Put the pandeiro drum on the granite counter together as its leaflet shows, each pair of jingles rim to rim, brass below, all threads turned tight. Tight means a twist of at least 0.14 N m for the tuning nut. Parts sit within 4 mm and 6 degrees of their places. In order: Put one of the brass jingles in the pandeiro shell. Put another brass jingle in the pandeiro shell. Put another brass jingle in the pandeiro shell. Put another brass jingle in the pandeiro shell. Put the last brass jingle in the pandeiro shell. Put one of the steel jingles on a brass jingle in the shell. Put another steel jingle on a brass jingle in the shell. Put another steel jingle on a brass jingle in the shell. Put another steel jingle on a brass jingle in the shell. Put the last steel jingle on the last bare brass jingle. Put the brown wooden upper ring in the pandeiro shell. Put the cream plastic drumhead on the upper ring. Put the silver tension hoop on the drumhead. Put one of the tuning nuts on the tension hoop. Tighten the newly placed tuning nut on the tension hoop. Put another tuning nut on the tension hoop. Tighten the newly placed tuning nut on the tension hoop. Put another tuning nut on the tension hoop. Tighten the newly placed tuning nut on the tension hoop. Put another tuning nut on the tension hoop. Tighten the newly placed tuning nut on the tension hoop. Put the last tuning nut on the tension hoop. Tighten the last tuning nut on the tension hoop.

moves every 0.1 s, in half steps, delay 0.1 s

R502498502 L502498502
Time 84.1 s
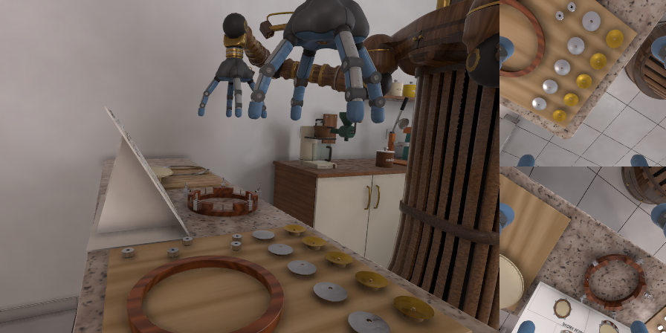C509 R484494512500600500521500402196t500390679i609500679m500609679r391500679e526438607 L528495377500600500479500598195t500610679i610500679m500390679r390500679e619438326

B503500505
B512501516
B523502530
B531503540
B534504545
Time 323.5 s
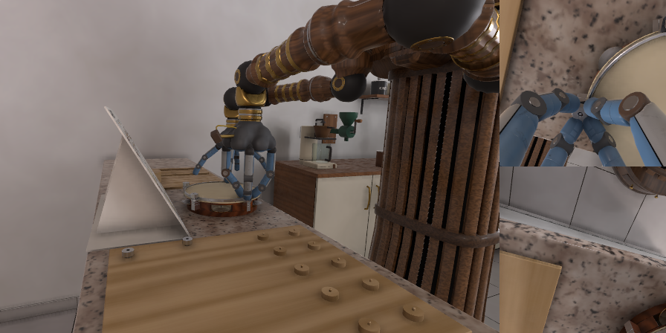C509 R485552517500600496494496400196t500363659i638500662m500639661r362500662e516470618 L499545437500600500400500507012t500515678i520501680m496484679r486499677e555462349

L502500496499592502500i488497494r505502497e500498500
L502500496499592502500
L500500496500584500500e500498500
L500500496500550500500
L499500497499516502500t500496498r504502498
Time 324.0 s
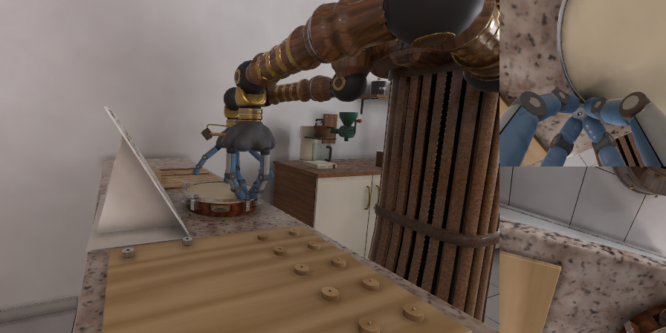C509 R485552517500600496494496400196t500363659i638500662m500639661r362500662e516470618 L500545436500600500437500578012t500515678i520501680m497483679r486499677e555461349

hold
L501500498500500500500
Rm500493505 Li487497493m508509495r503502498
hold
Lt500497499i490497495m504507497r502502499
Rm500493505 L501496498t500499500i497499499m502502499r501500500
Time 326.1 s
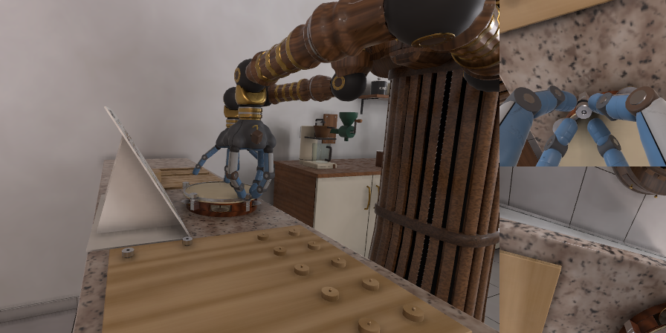C509 R485552517500600496494497400196t500363659i638500662m500638662r362500662e516470618 L499544436500600500448500414026t500523678i524500679m500477679r477500679e556461349

L503502499500410500500
L500496500500410500500e499502502
L501496498500408500500
L503498499500408500500
L503498499500408500500e497502501
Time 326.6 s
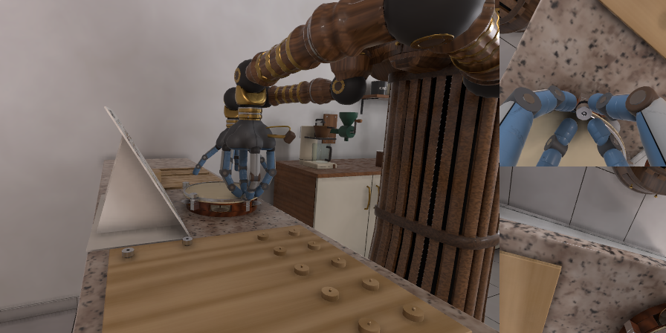C509 R485552517500600496494496400196t500363659i638500662m500638662r362500662e516472619 L499544436500600500534500406026t500523678i524500679m500477679r477500679e556461349

L503500499500408500500
L503500499500408500500e497504503
L503502499500408500500e499502502
Rm500494504 L503498499500408500500
L503498499502408501500e500506500
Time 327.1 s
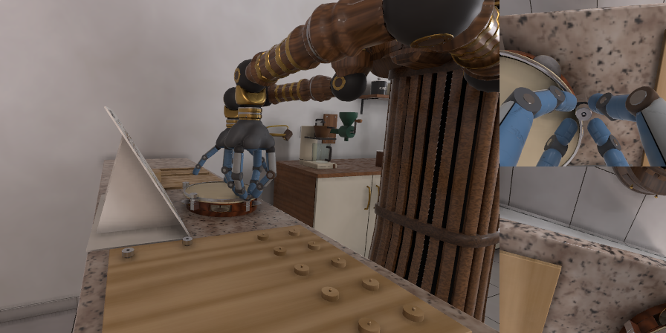C509 R485552517500600496494496400196t500363659i638500662m500638662r362500662e516470618 L499545436500600499595500469026t500523678i524500679m500477679r477500679e555461349

L501496498502408501500
L503502499500410500500e499502502
L503500499500410500500
L502496501500408500500e499502502
Re478486480 L503496499500408500500
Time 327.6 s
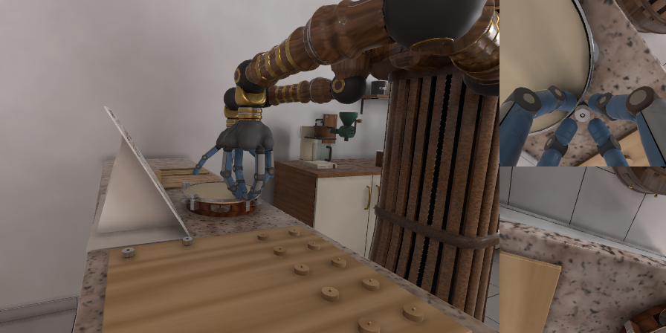C509 R485552517500600496494496400196t500363659i638500662m500638662r362500662e516471619 L499544436500600500584500554026t500523678i524500679m500477679r477500679e555462349

L503500499500408500500
L503500499502408501500
Rm500494504 L504502500500408500500
L503496499500408500500
L503498499500412500500e497506501
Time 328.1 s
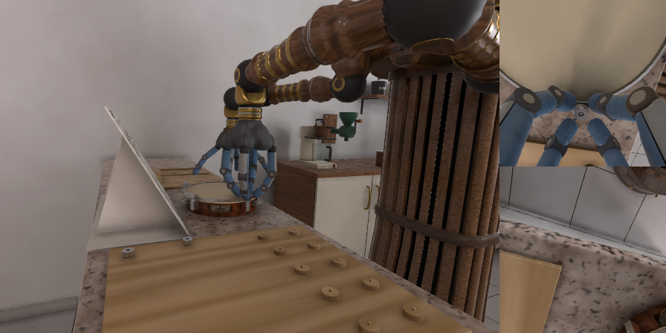C509 R485552517500600496494496400196t500363659i638500662m500638662r362500662e516470618 L499544436500600500510500600026t500523678i524500679m500477679r477500679e555462349

L503500499500440500500
hold
hold
hold
L502500496t500499500i498500500m500502500r501500500
L500502496500502500500t500496500i495500500m500505500r504500500
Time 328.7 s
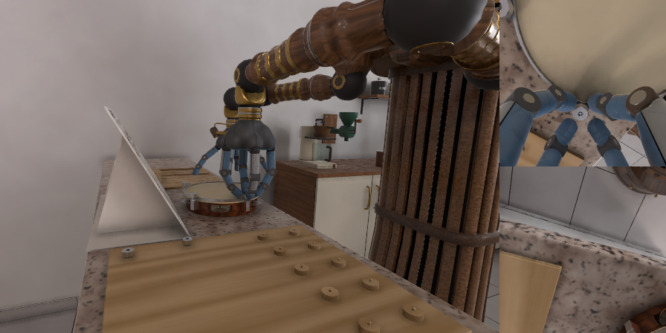C509 R485552517500600496493496400196t500363659i638500662m500638662r362500662e516470618 L499544436500600500475500597026t500523678i524500679m500477679r477500679e555463349

L500502496500518500500m500505500
Rm500495504 L501500498499540502500t500496501i495500500m500506500r505500500
L503498499499564502500i498500500m500502500r502500500e497496501
L503498499500582500500t500498498i495500497m500506496r505500497
L503500499500590500500t500494495i491500494m500511493r509500494e499498502
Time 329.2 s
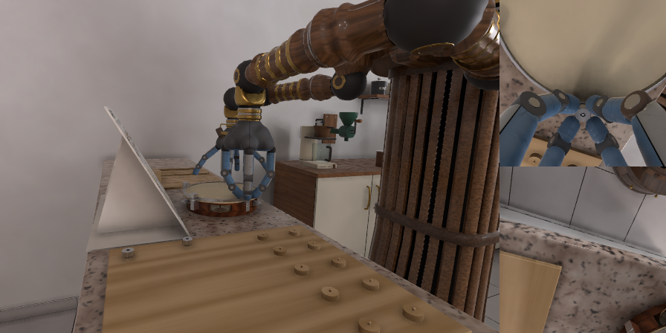C509 R485552517500600496493496400196t500363659i638500662m500639661r362500662e516470618 L499545436500600500504500600018t500519680i519500679m500481680r481500679e556463349

L503500499500592500500t500493495i488500493m500513492r512500493
L503498499500592500500i490500495m501511494r510500495e497500501
L502498501500592500500r509499495
Rm500493505 L503498499500590500500e498498504
L503500499500590500500r509499495
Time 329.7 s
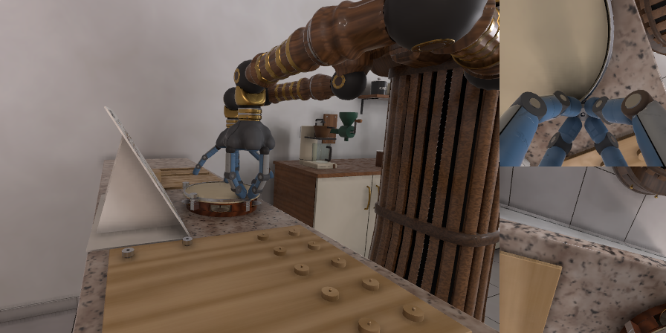C509 R485552517500600496494496400196t500363659i638500662m500639661r362500662e516469618 L499545436500600499580501560013t500516677i516500677m499484677r484500677e555462349

L503500499500592500500t500499500i497501499m501504498r503499499e500496500
L503504499501592498500i499500500r501500500
L503504499501590498500t500501500i499500499m500502499r502500499e496504505
L503506499500590500500t500499499i497500498m500503498r503500498
Rm501493505e479492482 L503506499500592500500i496500498m500504498r504499498e497500503
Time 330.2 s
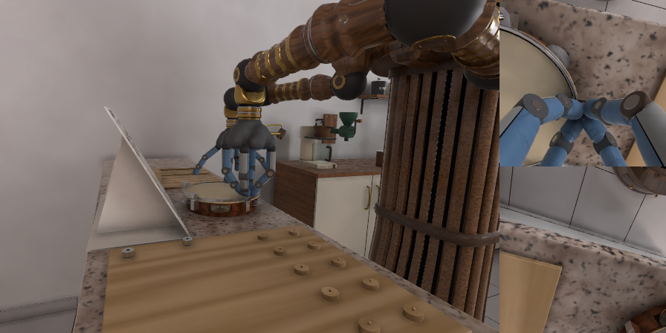C509 R485552517500600496493496400196t500363659i638500662m500639661r362500662e516469618 L499544436500600500597500476007t500514676i512500676m500488675r487501675e556461349

L503504499500592500500t500497499i495500497m500505497r505499497
L503504499500590500500i494500497m500506497r506499497e500498500
Rm501492505 L503504499500590500500
L501504498500592500500e496500505
L501504498500592500500
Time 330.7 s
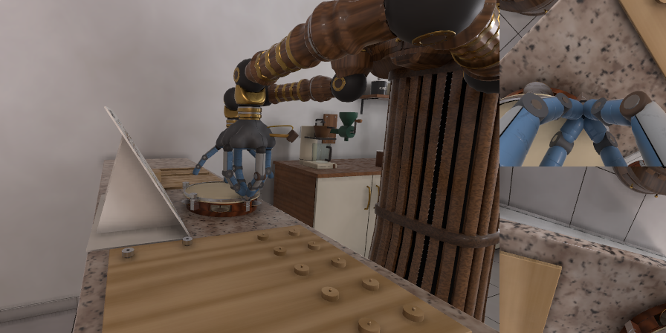C509 R485552517500600496493496400196t500363659i638500662m500639661r362500662e516470618 L499544436500600500542500409006t500513676i512500675m500488675r487501675e555461349

L503504497499590502500
L503504497499590502500e501504498
L501504498500592500500
Rm500493505 L501504498500592500500e496502505
Re481500483 L501504498500590500500
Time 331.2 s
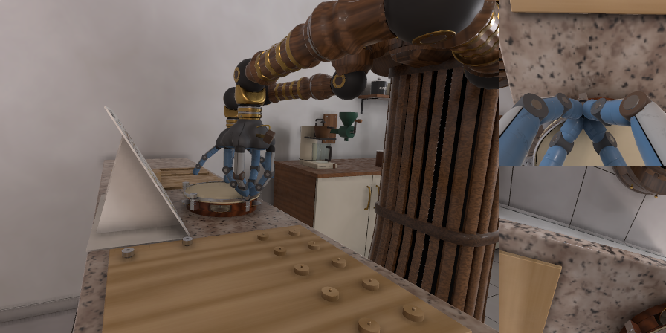C509 R485552517500600496493496400196t500363659i638500662m500638662r362500662e516469618 L499544436500600500456500410005t500513676i513500676m500488675r487500675e555460349

Rm500493504 L501504498500590500500e500498500
L501504498502592501500t500498499
L501504498502592501500e501502498
L501504498499590502500
L502504501499590502500e496502505
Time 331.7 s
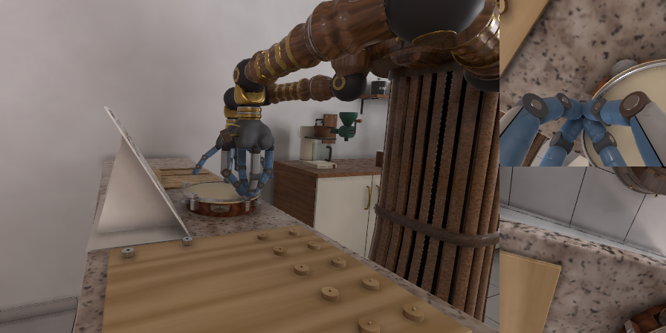C509 R485552517500600496493496400196t500363659i638500662m500637662r362500662e516469618 L499544436500600500403500477005t500513675i513500675m500488675r487500675e556460349

L502504501500592500500e500498500
Rm500495504 L500504500502592501500
L502504501502592501500e501508498
L502504501500588500500
Rm500494504 L502504501500558500500
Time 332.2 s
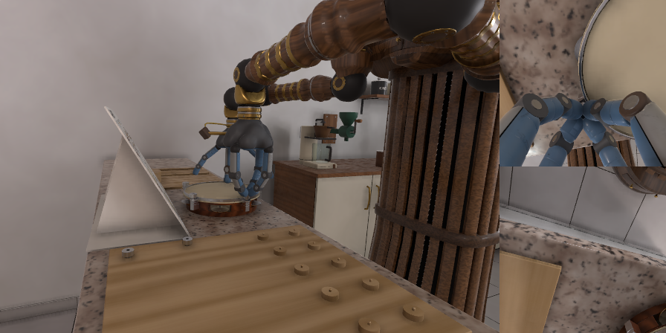C509 R485552517500600496493496400196t500363659i638500662m500638662r362500662e516469618 L499544436500600500421500562005t500513675i513500676m500488676r487500675e555460349

L502504501502522501500
hold
hold
L502502501t500499499i495500497
L502500501500498500500t500503500i500500499m500500499r500500499e496498505
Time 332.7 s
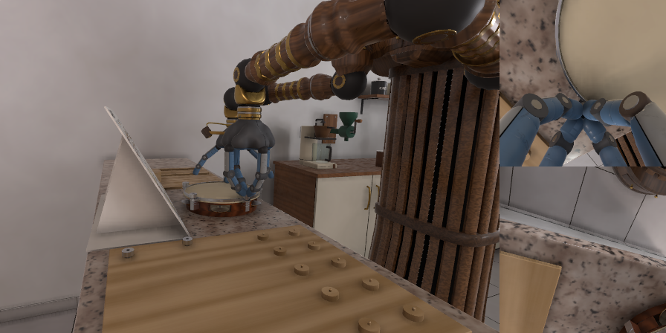C509 R485552517500600496493496400196t500363659i638500662m500638661r362500662e516469618 L499544436500600500440500580005t500513675i513500675m500488676r487500675e555460349

Re481502483 L502500501500486500500t500508502i507500502m500493502r493500502e496494505
L502500501500468500500t500510504i510500504m500489504r490500504
L504500500500442500500i510500504m500489504r490500504
L503500499500418500500m500491503e501504498
L503500499500410500500m500497501
